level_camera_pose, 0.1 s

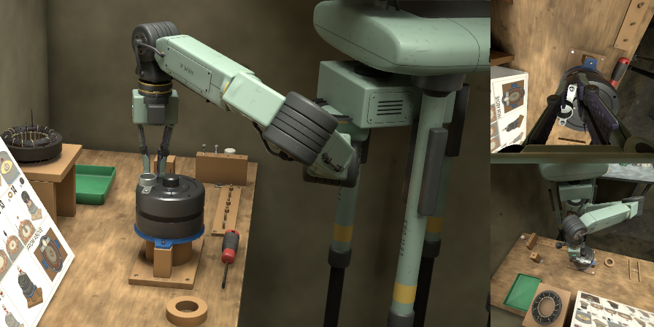R -142 586 1477, 0 100 0, 99 0 17, 14. Base. Camera 768, 2 36 93, 100 -6 0
R465646619500600500599500517014 B500500500

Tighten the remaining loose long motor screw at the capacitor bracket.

R465647619500600500599500517000
